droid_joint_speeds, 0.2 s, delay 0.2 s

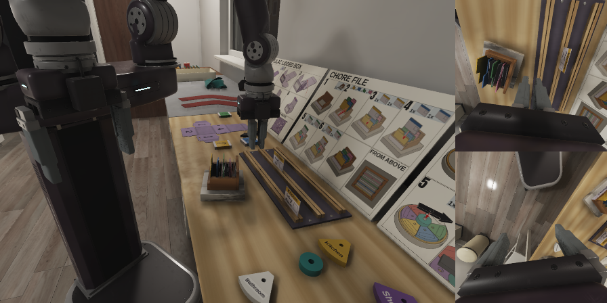R joints -11 15 10 135 0 20 11, 323 -137 979, 0 0 -100, 0 100 0, 94. L joints 9 11 55 95 0 18 -51, 369 238 881, 1 0 -100, 67 74 1, 13. Torso joints 739. Base. Camera 665 -261 1140, -55 71 -44, 79 62 0

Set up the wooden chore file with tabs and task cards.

[0.00, 0.00, 0.00, 0.00, 0.00, 0.00, 0.00, 0.00, 0.28, 0.44, -0.12, -0.41, 0.04, 0.11, -0.18, 0.86, 0.000, 0.000, 0.000, 0.00]
